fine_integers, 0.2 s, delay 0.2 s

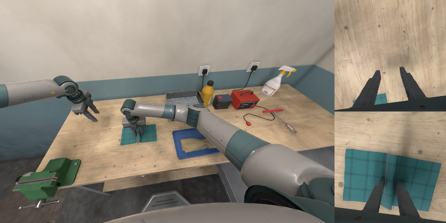R 547 126 914, 1 0 -100, 0 -100 0, 32. L 643 379 1032, 14 0 -99, 99 0 14, 50. Base. Head -8 48. Camera 133 -8 1581, 66 -9 -75, -14 -99 0
54696,12581,91395,-31401,-74,-88,3154,64328,37865,103181,21443,21513,1530,5045,0,0,0,-1401,8391

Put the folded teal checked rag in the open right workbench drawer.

54684,12501,90935,-31414,-52,-46,2282,64367,37871,103158,21445,21514,1524,5045,3,-1,4,-1399,8391
